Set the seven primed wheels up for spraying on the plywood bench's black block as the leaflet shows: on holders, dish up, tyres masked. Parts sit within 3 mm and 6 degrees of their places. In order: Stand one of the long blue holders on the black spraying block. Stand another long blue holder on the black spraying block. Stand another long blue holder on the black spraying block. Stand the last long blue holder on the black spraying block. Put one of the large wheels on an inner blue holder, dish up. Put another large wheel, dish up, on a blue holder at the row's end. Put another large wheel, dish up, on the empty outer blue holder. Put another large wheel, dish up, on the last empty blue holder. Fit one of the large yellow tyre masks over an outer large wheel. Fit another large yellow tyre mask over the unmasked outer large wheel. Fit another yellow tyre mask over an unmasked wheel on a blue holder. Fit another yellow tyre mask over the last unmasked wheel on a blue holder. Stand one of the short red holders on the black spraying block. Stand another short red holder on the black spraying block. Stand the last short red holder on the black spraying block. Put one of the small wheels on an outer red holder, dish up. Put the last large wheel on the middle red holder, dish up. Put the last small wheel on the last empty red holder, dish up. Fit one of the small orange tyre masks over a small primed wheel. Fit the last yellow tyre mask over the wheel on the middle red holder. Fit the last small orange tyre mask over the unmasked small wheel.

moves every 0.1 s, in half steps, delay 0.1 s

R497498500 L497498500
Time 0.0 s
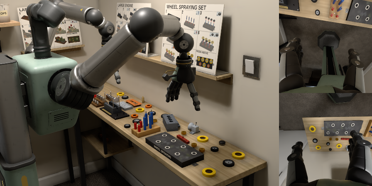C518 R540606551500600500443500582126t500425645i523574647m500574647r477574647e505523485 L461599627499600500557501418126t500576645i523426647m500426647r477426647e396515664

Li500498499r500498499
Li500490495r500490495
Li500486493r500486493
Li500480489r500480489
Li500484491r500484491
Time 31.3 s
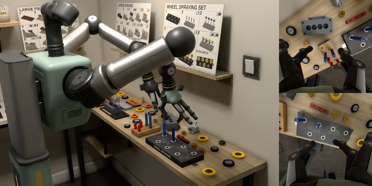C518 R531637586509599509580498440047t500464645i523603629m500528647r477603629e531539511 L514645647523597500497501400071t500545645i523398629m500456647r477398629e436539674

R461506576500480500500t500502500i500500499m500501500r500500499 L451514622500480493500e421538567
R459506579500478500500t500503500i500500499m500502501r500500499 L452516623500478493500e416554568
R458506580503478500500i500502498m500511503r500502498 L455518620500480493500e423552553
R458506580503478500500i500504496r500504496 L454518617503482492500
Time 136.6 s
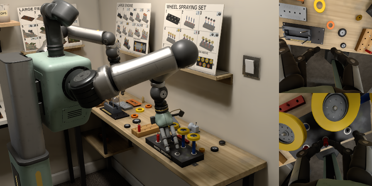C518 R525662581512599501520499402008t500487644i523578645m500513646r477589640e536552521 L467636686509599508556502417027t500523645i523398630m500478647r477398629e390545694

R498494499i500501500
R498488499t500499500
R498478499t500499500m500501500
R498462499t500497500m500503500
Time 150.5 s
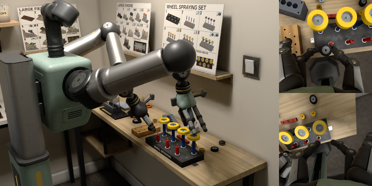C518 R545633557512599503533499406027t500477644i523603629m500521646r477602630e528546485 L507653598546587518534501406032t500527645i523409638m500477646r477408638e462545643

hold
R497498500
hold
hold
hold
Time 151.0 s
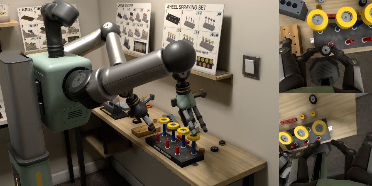C518 R545634557512599503533499406027t500477644i523603629m500521646r477602630e528547485 L507653598546587518534501406032t500527645i523409638m500477646r477408638e462546643

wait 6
L515498493
L530498485
L532500483
L524502487
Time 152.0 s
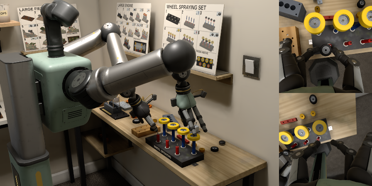C518 R545634557512599503533499406027t500477644i523603629m500521646r477602630e528547485 L510653597546587518534501406032t500527645i523409638m500477646r477408638e463546641

L511504495
L502506501
L497510500
L497512500
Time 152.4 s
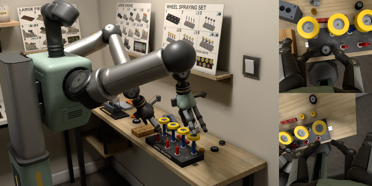C518 R545634557512599503533499406027t500477644i523603629m500521646r477602630e528547485 L514654595546587518534502406032t500527645i523409638m500477646r477408638e464548640

L497512500
L497512500
L497512500
L497510500
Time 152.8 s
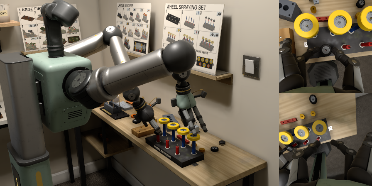C518 R545634557512599503533499406027t500477644i523603629m500521646r477602630e528547485 L514657595546587518534501406032t500527645i523409638m500477646r477408638e465550639

hold
hold
hold
Rt500495500m500505500 L497498500t500498500m500502500
Rt500492500m500508500 L497496500t500499500m500501500
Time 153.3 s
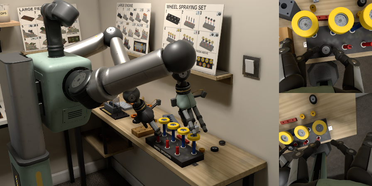C518 R545634557512599503533499406027t500477644i523603629m500521646r477602630e528547485 L514659595546587518534501406032t500527645i523409638m500477646r477408638e466551639

Rt500489500m500511500 Lt500501500m500499500
Rt500488500m500512500 L497496500
Rt500487500m500512500 L497492500t500502500m500499500
Rt500487500m500512500 L497486500t500502500m500499500
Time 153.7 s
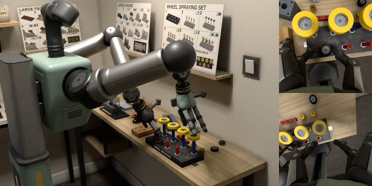C518 R545634557512599503533499406043t500469645i523603629m500530646r477602630e528547485 L514659595546587518534501406034t500528645i523409638m500476647r477408638e465551639

Rm500509500 L497478500t500505500i500498499m500494500r500498499
R495498504 L496472502t500507500i500493495m500492500r500494495
R488500516501496498500 L491474509t500505500i500491494r500492494
R481502533501490498500 L485478524i500492494r500492494
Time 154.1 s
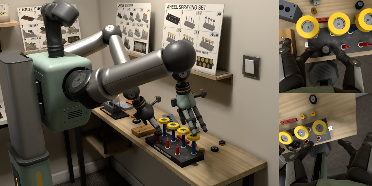C518 R545634557512599503533499406069t500456645i523603629m500543646r477602630e528547485 L514654595546587518534501406042t500531645i523407637m500472647r477406637e464548640

R472504554501486496500 L470478557i500494495m500498500r500494495
R462504571502484494500e512480562 L453476584499500502500
R456506584503480492500e511478574 L446474597498500503500r500499498
R453506591504476491500e511482581 L445476598r500496496
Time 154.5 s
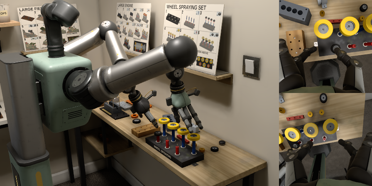C518 R540635568514599505542499409071t500455645i523603629m500544646r477602630e530544494 L508650606546587518534501406049t500534645i523399630m500468647r477400632e457544651

R450508592506476492500e509488585 L446478597498500503500r500496496e419480590
R452508589507476493500e504492584 L448480595499500504500r500496496
R453508591507476493500e501494589 L448478595
R453508591506476492500 L446482594500500503500
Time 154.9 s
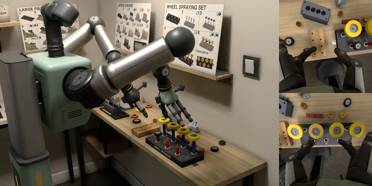C518 R531637585519598511555499417071t500455645i523603629m500544646r477602630e532540513 L498646625545588516533501406049t500534645i523398630m500468647r477401632e439539671

R451508593507476493500 L449482594498500503500
R452510589507476493500 L451482590498500503500
R456508587507478493500 L451482590r500496496
R456508584506478495500e483504576 L450482592500500503500e376524544
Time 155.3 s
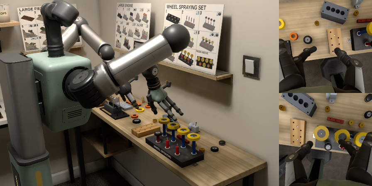C518 R520639608521596520571499429071t500455645i523603629m500544646r477602630e530540532 L486641648542589515533501406049t500534645i523398629m500468647r477401633e414541688

R454508585508476496500e479506571 L449482594
R456512587509476494500e479514571 L449482594500500503500e375556532
R455514588509476494500e479520571 L446484597499500504500r500496496
R455516588508476496500e476520569 L448484598
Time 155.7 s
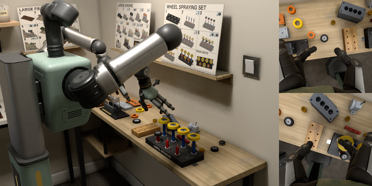C518 R510642627521594528582499443071t500455645i523603629m500544646r477602630e525542549 L475638669541590515533501406049t500534645i523398629m500468647r477402633e386549696

R456518587510476497500 L450486595499500502500
R456522587511476495500 L450488592
R456526587511476495500 L461492573500500503500r500496496
R457530585510476497500 L474498548
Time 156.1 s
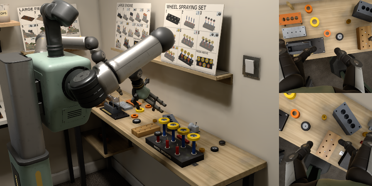C518 R500646647518591537591499458071t500455645i523603629m500544646r477602630e520546563 L463635690540591514533500406049t500534645i523398629m500468647r477402633e364561696

R461538580510478497500 L488502521
R463548574510478497500 L495502507502498501500r500494494
R467556560508482499500
R477558543507486500500
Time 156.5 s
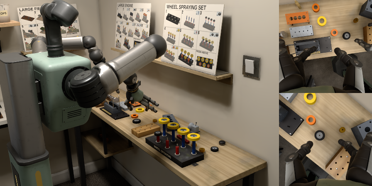C518 R492653664514589544596498472071t500455645i523603629m500544646r477602630e513555576 L460636697539591514533501406049t500534645i523398629m500468647r477402633e359564695

R487552525506492499500 Lr500496496
R494536508503496500500
R498518499
hold
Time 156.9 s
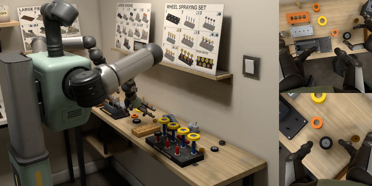C518 R488665673511587548598499481071t500455645i523603629m500544646r477602630e510564581 L460636697538591515533501406049t500534645i523398629m500468647r477401633e360564695

hold
Lr500496496
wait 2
R501498496 L501498496
R502498494 L502496494r500496496
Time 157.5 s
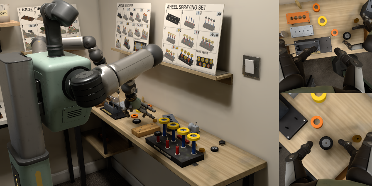C518 R488666673510587549598499481071t500455645i523603629m500544646r477602630e511565581 L460636697538591515533501406049t500534645i523398629m500468647r477402633e360564695

L502496494
hold
hold
Lr500496496
R500504497t500504500m500497500
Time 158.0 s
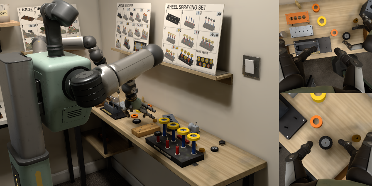C518 R488666672510587549598499481071t500455645i523603629m500544646r477602630e511564581 L460636697538591515533501406049t500534645i523398629m500468647r477402633e360564696

R500518497t500507500m500493500
R499528494t500510500m500490500
R498526496t500512500m500488500 Lr500496496
R500516497t500512500m500488500
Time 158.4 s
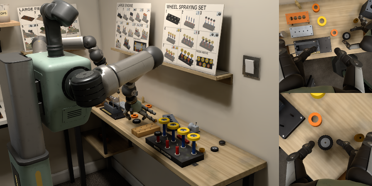C518 R488671672510587549598499481057t500462645i523603629m500537646r477602630e511567581 L460636697538591515533501406049t500534645i523398629m500468647r477402633e360564696

R500510497t500501500m500498500
R500506497t500503499i500498502m500495499r500497503
Rt500502499i500496503m500495499r500494505
Rt500503500i500495504 Lr500496496
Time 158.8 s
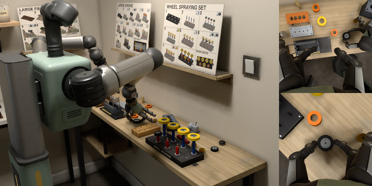C518 R488672672510587549598499481045t500468644i523602630m500530646r477601630e511569582 L460635697538591515533501406049t500534645i523398629m500468647r477403634e360564696

Ri500496503
Ri500494504r500496503
R501498496i500494504r500496503 L506494495500502500500t500503500m500497500
R501492496i500494504r500496503 L520486492t500507500m500493500r500496497
R500476493 L540476489500504500500t500508500m500492500
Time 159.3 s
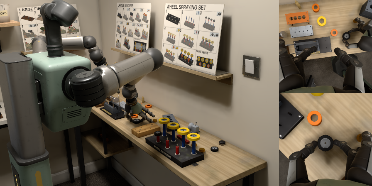C518 R488672672510587549598499481043t500468645i523594636m500529646r477595636e511569581 L460635697538591514533501406049t500534645i523398629m500467647r477403634e361563696

R502448487501506498500 L559466483500508500500
R507426473501514498500 L563466481500510500500r500496496e562454502
R513418450500522500500 L552478483
R520422433500526500500 L538496488501504498500r500496497
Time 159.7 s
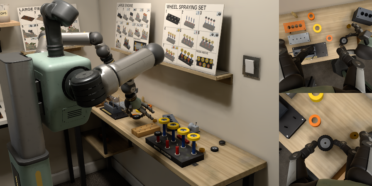C518 R489663669513586549597499476043t500468645i523591638m500529646r477592637e512562579 L472630694539591512528501404064t500541645i523398629m500460647r477400632e371555697

R524432421500530500500e517444458 L531514490501506498500
R525440412500536500500e516446457 L530536492500506500500
R528450405500538500500e513454458 L530568492500504500500
R531458404500538500500 L525590493501504498500
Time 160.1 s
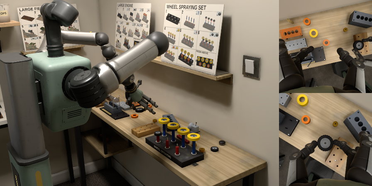C518 R494648653523586545589499455043t500468645i523591638m500529646r477592637e516549570 L479633692539591511524501403065t500542645i523398629m500460647r477398629e379553697

R532462400498538499500 L516602494501504498500
R529464403498536499500 L510600497
R526470408500534500500e507466463 L504590498501502498500e527532504
R527476409499536502500e491450464 L500576497
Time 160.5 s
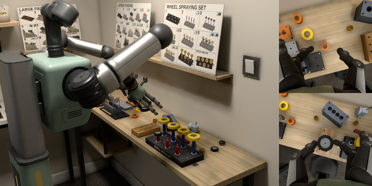C518 R501640633535586537574499433043t500468645i523591638m500529646r477592637e519541560 L484654691539591510522501402065t500542645i523398629m500460647r477397629e387561699

R530480401497538500500e487444464 L500558497
R530484399498538499500e482444463 L500536497
R531490397500538500500e487456459 L500514497500502500500
R531502397500538500500e502478462 L498502499
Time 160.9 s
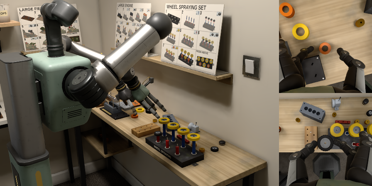C518 R508636612543586527554499416043t500468645i523591638m500529646r477592637e517530551 L484667691540591510521501402065t500542645i523398629m500460647r477397629e391566700

R532520400497538500500e514502473
R527540416497532500500e519520494
R519558438498526499500
R510562461500518500500
